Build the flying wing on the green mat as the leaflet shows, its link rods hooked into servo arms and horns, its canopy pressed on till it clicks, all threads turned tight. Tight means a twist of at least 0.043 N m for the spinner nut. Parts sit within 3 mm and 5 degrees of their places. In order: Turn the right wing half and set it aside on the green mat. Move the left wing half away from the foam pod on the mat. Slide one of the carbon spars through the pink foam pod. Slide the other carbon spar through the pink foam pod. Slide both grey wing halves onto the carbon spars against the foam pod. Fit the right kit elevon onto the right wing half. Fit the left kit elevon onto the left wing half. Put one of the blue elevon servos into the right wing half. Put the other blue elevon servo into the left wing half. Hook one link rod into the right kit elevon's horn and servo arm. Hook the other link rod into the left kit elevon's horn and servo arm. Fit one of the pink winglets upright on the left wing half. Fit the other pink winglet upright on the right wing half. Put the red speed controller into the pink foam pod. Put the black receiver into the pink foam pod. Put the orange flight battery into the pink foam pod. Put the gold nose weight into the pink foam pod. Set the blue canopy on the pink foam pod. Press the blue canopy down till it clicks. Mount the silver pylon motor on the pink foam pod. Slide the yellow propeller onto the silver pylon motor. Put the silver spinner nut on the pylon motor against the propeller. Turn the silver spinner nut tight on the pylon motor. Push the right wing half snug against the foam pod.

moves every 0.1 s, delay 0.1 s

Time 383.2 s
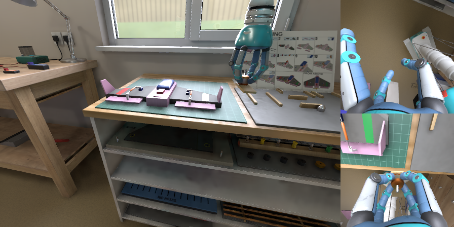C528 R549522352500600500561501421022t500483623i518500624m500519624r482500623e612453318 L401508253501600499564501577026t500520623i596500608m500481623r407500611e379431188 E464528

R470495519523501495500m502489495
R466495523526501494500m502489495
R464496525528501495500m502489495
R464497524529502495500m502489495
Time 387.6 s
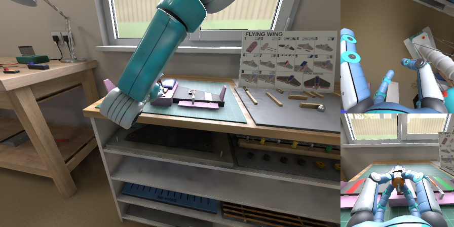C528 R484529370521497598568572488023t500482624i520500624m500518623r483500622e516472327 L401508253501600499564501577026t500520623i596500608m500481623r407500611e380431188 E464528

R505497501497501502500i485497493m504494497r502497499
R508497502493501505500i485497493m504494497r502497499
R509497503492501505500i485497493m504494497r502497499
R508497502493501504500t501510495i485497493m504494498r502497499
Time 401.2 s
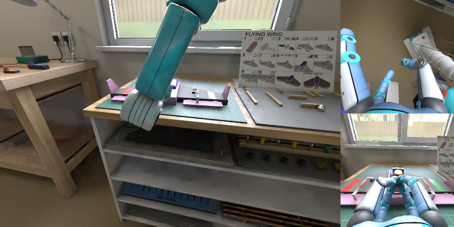C528 R492528369516494599572569492000t500494623i507500623m500507623r494500623e519468329 L401508253501600499564501577026t500520623i596500608m500481623r407500611e380431188 E464528

Rt501511494m503484490r507499497
Rt501511493i484499489m503484489r507499496
R500499499500498500500t501512493i483499489m503483489r508499496
R500500499500495501500t501512493i483499489m503483489r508499496
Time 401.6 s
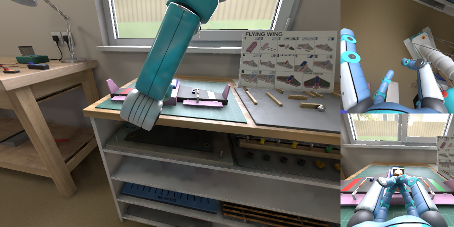C528 R492527369516495599572569492000t500494623i507500623m500507623r494500623e519468329 L401508253501600499564501577026t500520623i596500608m500481623r407500611e380431188 E464528

R501500499500494501500t501512492i483499488m503482488r509499495
R501500499500494501500t501512492i483499488m503482488r509499495
R500499499500496501500t501512492i482499488m503481488r510499495
Rt501512492i482499488m503481487r510499494
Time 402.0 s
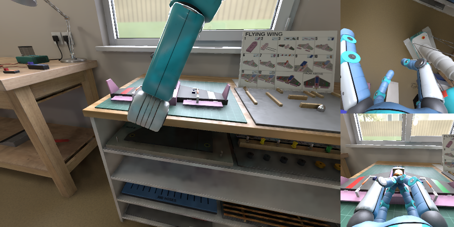C528 R492528369508495600572570498000t500494623i507500622m500507623r494500623e520467329 L401508253501600499564501577026t500520623i596500608m500481623r407500611e380431188 E464528

Rt501513492i482499488m503481487r510499494
Rt501513492i482499488m503480487r511499494
Rt501513492i482499488m503480487r511499494
R501500500t501513492i482499488m503480487r511499494
R501501500500499500500t501513492i482499488m503480487r511499494
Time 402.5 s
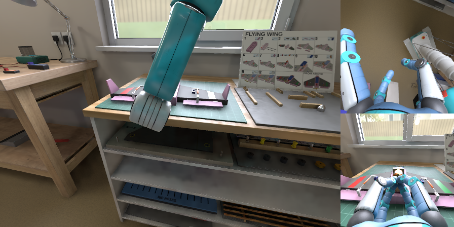C528 R492528369507495600571570498000t500494623i507500622m500507623r494500623e520467329 L401508253501600499564501577026t500520623i596500608m500481623r407500611e380431188 E464528

R501502499t501513492i482499488m503480487r511499494
R501501499t501513492i482499488m503480487r511499494
R500501499t501513492i482499488m503480487r511499494
R500502500499500500500t501513492i482499488m503480487r511499494
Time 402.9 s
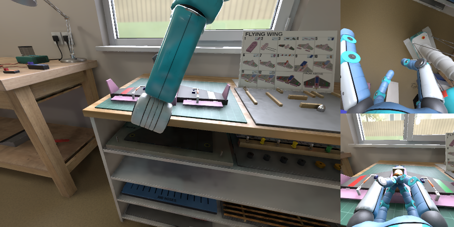C528 R492529369506495600571570499000t500494623i507500622m500507623r494500623e520468329 L401508253501600499564501577026t500520623i596500608m500481623r407500611e380431188 E464528

R501502500t501513492i482499488m503480487r511499494
Rt501513492i482499488m503480487r511499494
R501499499t501513492i482499488m503480487r511499494
Rt501513492i482499488m503480486r512499493
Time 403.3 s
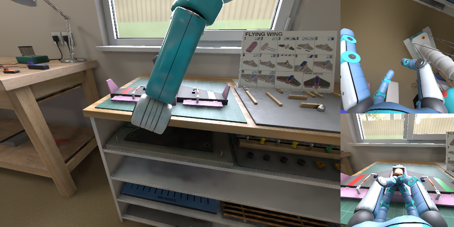C528 R492530369506496600571570498000t500494623i507500622m500507623r494500623e520468329 L401508253501600499564501577026t500520623i596500608m500481623r407500611e380431188 E464528

Rt501514492i482499488m503479486r512499493
Rt501514492i481499488m503479486r512499493
R500498498t501514492i482499488m503479486r512499493
Rt501513492i482499488m503479486r512499493
R499499497t501513491i482499487m503479485r512499492
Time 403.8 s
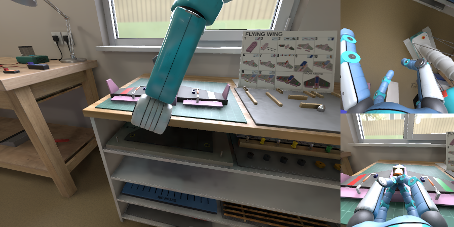C528 R492530369506496600571570498000t500494623i507500622m500507623r494500623e520468329 L401508253501600499564501577026t500520623i596500608m500481623r407500611e380431188 E464528

Rt501514491i482499488m503479486r512499493
R500498498t501513491i482499488m503479485r512499493
R501498498t501513491i482499488m503479485r512499493
Rt501513491i482499488m503479485r512499493
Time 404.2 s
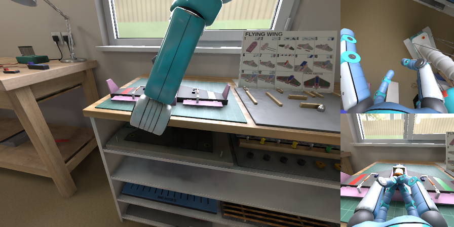C528 R492530368506496600571570498000t500494623i507500622m500507623r494500623e520469329 L401508253501600499564501577026t500520623i596500608m500481623r407500611e380431188 E464528

Rt501513491i482499488m503479485r512499493
Rt501513492i482499488m503479485r512499493
Rt501513492i482499488m503479485r512499493
Rt501513492i482499488m503479485r512499493
Rt501514491i482499488m503479485r512499493
Rt501514492i482499489m503479486r512499493
R501499499500499500500t501514492i482499489m503479486r512499493
R501499498500498500500t501514491i482499488m503479485r512499493
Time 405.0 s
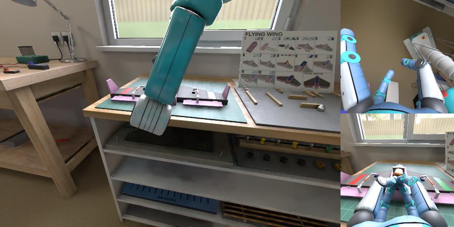C528 R492530368506496600571570498000t500494623i507500622m500506623r494500623e520468329 L401508253501600499564501577026t500520623i596500608m500481623r407500611e380431188 E464528

Rt501514491i482499488m503479485r512499493
Rt501514491i482499488m503479485r512499493
R500498499t501513491i482499488m503479485r512499493
Rt501513491i482499488m503479485r512499493
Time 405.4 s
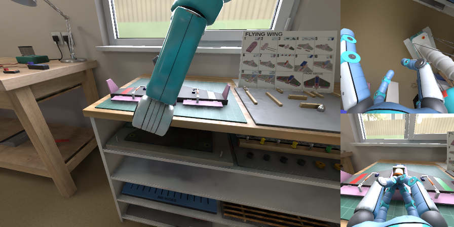C528 R492530367504496600571570500000t500494623i507500622m500506623r494500623e520468329 L401508253501600499564501577026t500520623i596500608m500481623r407500611e380431188 E464528

R501498498t501513491i482499488m503479485r512499493
Rt501514491i482499488m503479485r512499493
Rt501514492i482499488m503479485r512499493
Rt501513492i482499488m503479485r512499493
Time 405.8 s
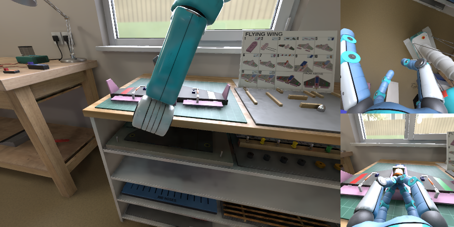C528 R492530367504496600571570500000t500494623i507500622m500506623r494500623e520468329 L401508253501600499564501577026t500520623i596500608m500481623r407500611e380431188 E464528

R500498500t501514491i482499488m503479485r512499493
R500498501498500500500t501514491i482499488m503479485r512499493
R500497501496500500500t501514491i482499488m503479485r512499493
R501497501496500500500t501514491i482499488m503479485r512499493
R501497501497500501500t501514491i482499488m503479485r512499493
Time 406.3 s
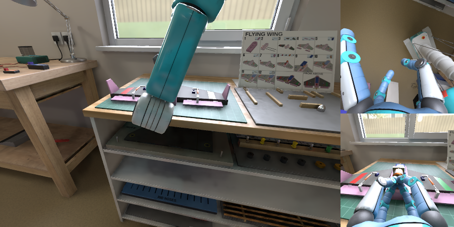C528 R492530368504499600571570498000t500494623i507500622m500506623r494500623e521467330 L401508253501600499564501577026t500520623i596500608m500481623r407500611e380431188 E464528

R500498501497500501500t501513491i482499488m503479485r512499493
R500498501t501514491i483499488m503479485r512499493
R501498501498500500500t501513492i483499489m503479485r512499493
R501499500t501513492i483499489m503479485r512499493
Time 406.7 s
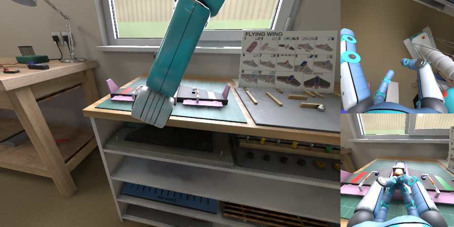C528 R492530368504503600571570495000t500494623i507500622m500506623r494500623e522465330 L401508253501600499564501577026t500520623i596500608m500481623r407500611e380431188 E464528

R501499500499500500500t501513492i483499489m502479485r512499493
Rt501514491i483499489m502479485r512498493
Rt501514491i483499489m502479485r512498493
R500499499t501514491i483499489m502479485r512498493
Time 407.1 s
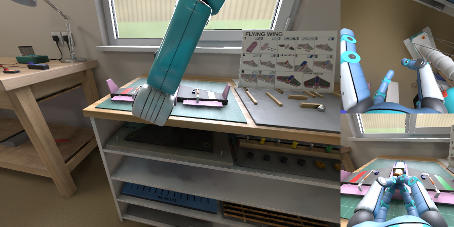C528 R492530369504505600571570493000t500494623i507500622m500506623r494500623e523464331 L401508253501600499564501577026t500520623i596500608m500481623r407500611e380431188 E464528

Rt501513492i483499489m502479485r512498493
Rt501513492i483499489m502479485r512498493
R501500499t501514491i483499489m502479485r512498493
R501501499501500500500t501514491i483499489m502479485r512498493
R501503499t501514491i483499489m502478485r512498493
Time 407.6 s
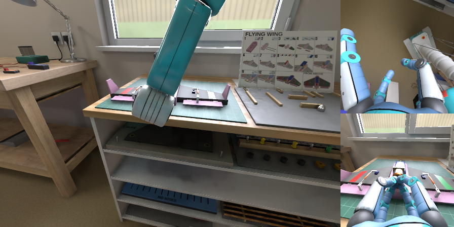C528 R492531369504505600571570493000t500494623i507500622m500506623r494500623e523465331 L401508253501600499564501577026t500520623i596500608m500481623r407500611e380431188 E464528

R500504499t501514492i483498489m502478485r512498493
R500504499t501513492i483498489m502478485r512498493
R500504499t501514491i483498489m502478485r512498493
R501504500t501514491i483498489m502478485r512498493
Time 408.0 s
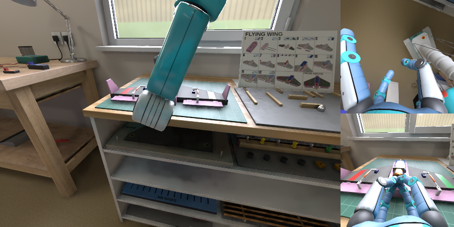C528 R492533369504504600571570494000t500494623i507500622m500506623r494500623e522467330 L401508253501600499564501577026t500520623i596500608m500481623r407500611e380431188 E464528

R501504500t501514491i483498489m502478485r512498493
R500504499i483498490m502478485r512498493
R500504499i483498490m502478485r512498493
R500503499t501514491i483498489m502478484r512498493
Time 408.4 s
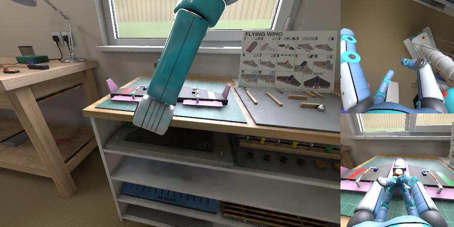C528 R492535369504504600571570494000t500494623i507500623m500506623r494500623e522469330 L401508253501600499564501577026t500520623i596500608m500481623r407500611e380431188 E464528

Rt501512493i485498491m502481487r509498495
Rt501510494i487498492m502483489r507498497
Ri487498492m502483489r507498497
Rt501511493i487498492m502483489r507498496
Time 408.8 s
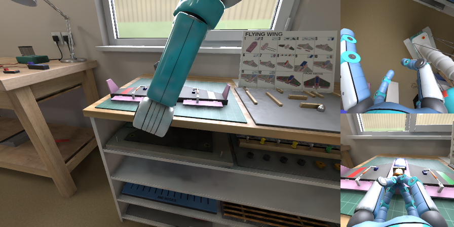C528 R492536369504504600571570494000t500494623i507500623m500506623r494500623e522470330 L401508253501600499564501577026t500520623i596500608m500481623r407500611e380431188 E464528

Rt500506497i493499496m501491495r504499498
Rt500501500i500500501m500499500r500500499
Rt500498500i501500500m500501500r498500500
Rt500497500i502500500m500502500r497500500
Rt500496499i503500499m500503499r496500500
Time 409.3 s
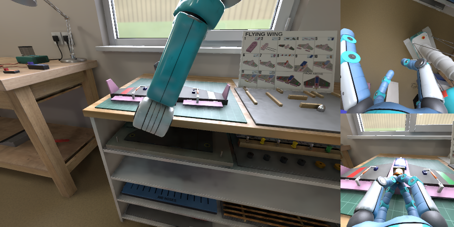C528 R492536369504504600571570494003t500492624i509500624m500508624r493500623e522470330 L401508253501600499564501577026t500520623i596500608m500481623r407500611e380431188 E464528

Rt500492499i508500499m500508499r492500500
Rt500493500i507500500r492500500
hold
hold
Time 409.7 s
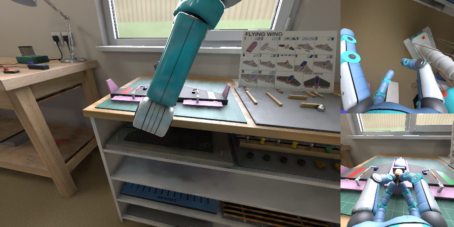C528 R492536369504504600571570494016t500485623i515500623m500514623r486500623e522470330 L401508253501600499564501577026t500520623i596500608m500481623r407500611e380431188 E464528

hold
R501498496
R500498489
R499498484
R500498484
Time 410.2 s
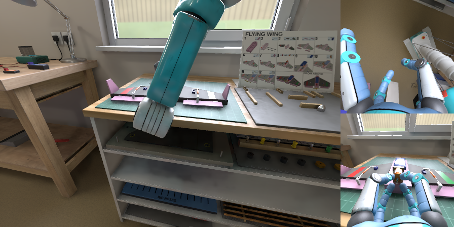C528 R492536367504504600571570494019t500484623i517500623m500516623r483500623e521470330 L401508253501600499564501577026t500520623i596500608m500481623r407500611e380431188 E464528

R501496484t500494500i506500500m500506500r494500500e493497496
R501494480499500501500e488492493
R505484490496500501500e497476498
R514470514491500501500e520457508
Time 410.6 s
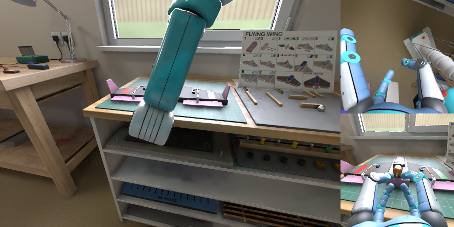C528 R492535359504505600571571494027t500479623i520500623m500520623r480500623e518469328 L401508253501600499564501577026t500520623i596500608m500481623r407500611e380431188 E464528

R525463534487500502500e547447517
R533465540484500503500
R541474538482500503500
R549487534480501503500e580469505
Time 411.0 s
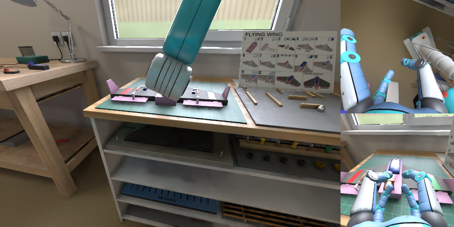C528 R501523371504523597569570481031t500478623i523500623m500522623r478500623e535449333 L401508253501600499564500577026t500520623i596500608m500481623r407500611e380431188 E464528

R556496531480501503500e592488501
R560500528480501504500e600505494
R562500524481501504500e595512484
R564500520481501503500e583514475
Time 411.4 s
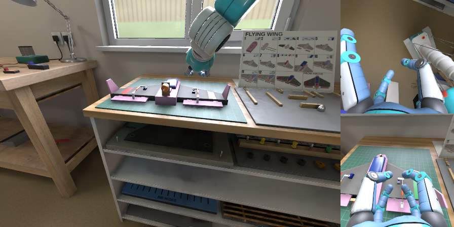C528 R524521385504552586566563459031t500478623i523500623m500522623r477500623e573441334 L401508253501600499564501577026t500520623i596500608m500481623r407500611e380431188 E464528

R564501515482501502500e569512470
R565503510483501502500e554508469
R565506505484501502500e541504471
R564509500484501502500
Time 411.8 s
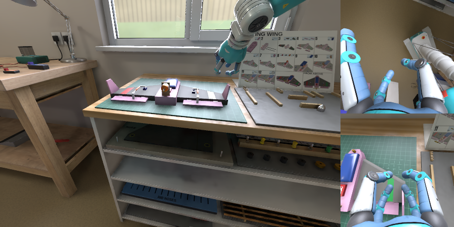C528 R552523391503573568562552441031t500478623i523500623m500522623r477500623e604446323 L401508253501600499564501577026t500520623i596500608m500481623r407500611e379431188 E464528

R564510496485501501500
R564510493486501501500
R563510489487501501500
R563510486487501501500
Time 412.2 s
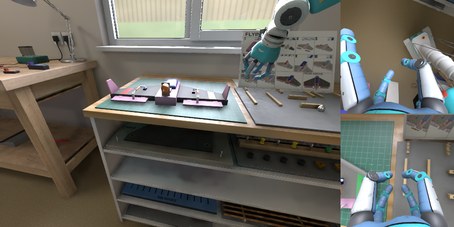C528 R579528390502587549560539430031t500478623i523500623m500522623r477500623e617448311 L401508253501600499564501577026t500520623i596500608m500481623r407500611e380431188 E464528

R562509483487500501500
R561509480488500501500
R559509477488501500500
R559509475488501500500
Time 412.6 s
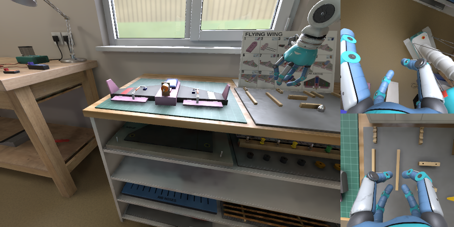C528 R607533383500595532558526423031t500478623i523500623m500522623r477500623e623449303 L401508253501600499564501577026t500520623i596500608m500481623r407500611e379431188 E464528

R558509472489501501500
R556508469490501501500e503498495
R555508467490501500500e500496498
R553508465490501500500e498497503
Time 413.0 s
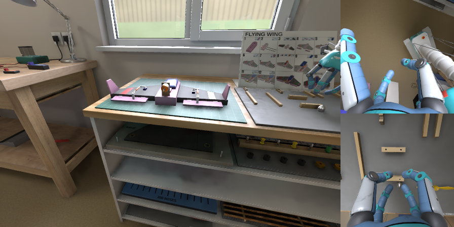C528 R632537371500599516556513419031t500478623i523500623m500522623r477500623e626449299 L401508253501600499564501577026t500520623i596500608m500481623r407500611e379431188 E464528

R549507467491501501500e496500507
R545507469491500500500e495504511
R533510477494500500500e494508514
R517515488497500500500
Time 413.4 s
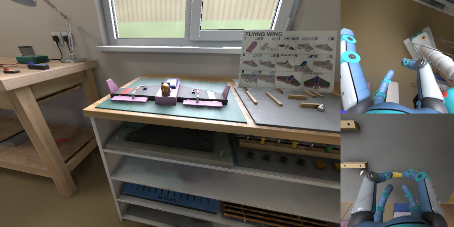C528 R654541357499600502555502417031t500478623i523500623m500522623r477500623e624449302 L401508253501600499564501577026t500520623i596500608m500481623r407500611e379431188 E464528

R506515495
R501507499
hold
R500499500
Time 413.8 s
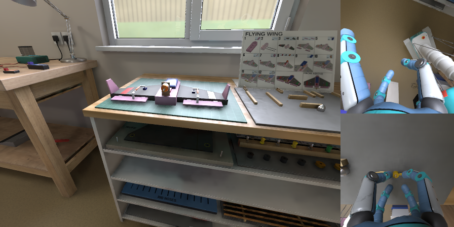C528 R658546354499600499556500417031t500478623i523500623m500522623r477500623e623452306 L401508253501600499564501577026t500520623i596500608m500481623r407500611e380431188 E464528

hold
R499502501
R498506503
R498510503499500501500
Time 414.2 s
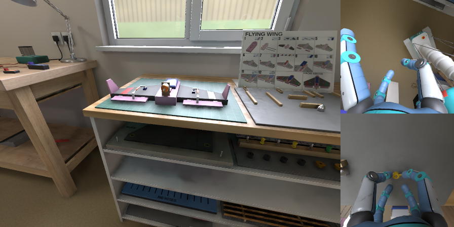C528 R658547354499600499555500417031t500478623i523500623m500522623r477500623e623452306 L401508253501600499564500577026t500520623i596500608m500481623r407500611e380431188 E464528

R499510501
R501507500
hold
hold
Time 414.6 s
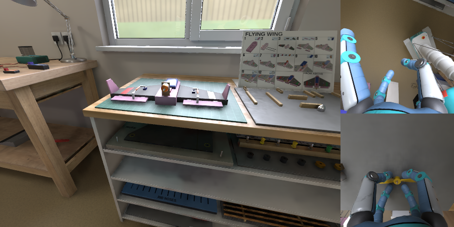C528 R658551355498600499556500417031t500478623i522500623m500522623r477500623e621456309 L401508253501600499564500577026t500520623i596500608m500481623r407500611e380431188 E464528

Rt500499500
hold
R500500499
Ri501500501
Rt500504500i496500500m500496500r504500500
hold
Rt500505500i496500500m500496500r504500500
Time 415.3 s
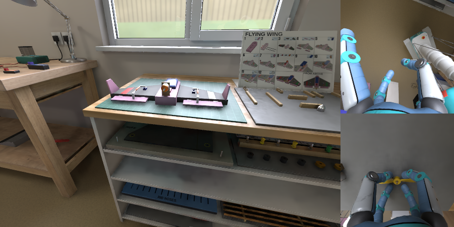C528 R658551355499600499556500417028t500479623i521500623m500521623r479500623e621456309 L401508253501600499564501577026t500520623i596500608m500481623r407500611e380431188 E464528

Rt500505500i496500500m500495500r505500500
R500499499i496500500
Rt500505500i496500500m500495500r505500500
Rt500505500i496500500m500495500r505500500
